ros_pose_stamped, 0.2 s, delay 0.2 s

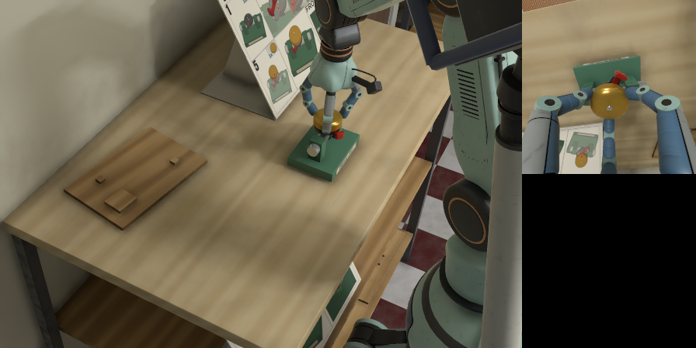R 306 -211 102, 0 0 -100, 70 72 0, 52, tips 0 -34 146, 31 17 146, -28 16 146. Base. Camera 2 884 1031, 27 -67 -70, -92 -40 3
pose: {position: {x: 0.3057, y: -0.2110, z: 0.1015}, orientation: {x: 0.375, y: 0.927, z: -0.001, w: 0.002}}
gripper: {position: 0.0516}
thumb: {thumb_x: 0.0000, thumb_y: -0.0339, thumb_z: 0.1463}
index: {index_x: 0.0307, index_y: 0.0170, index_z: 0.1461}
middle: {middle_x: -0.0279, middle_y: 0.0163, middle_z: 0.1459}
base: {forward: 0.0000, left: 0.0000, turn_left: 0.000}

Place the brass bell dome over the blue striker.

pose: {position: {x: 0.3043, y: -0.2119, z: 0.1015}, orientation: {x: 0.641, y: 0.768, z: -0.002, w: 0.004}}
gripper: {position: 0.0367}
thumb: {thumb_x: 0.0000, thumb_y: -0.0171, thumb_z: 0.1407}
index: {index_x: 0.0106, index_y: 0.0044, index_z: 0.1381}
middle: {middle_x: -0.0095, middle_y: 0.0049, middle_z: 0.1380}
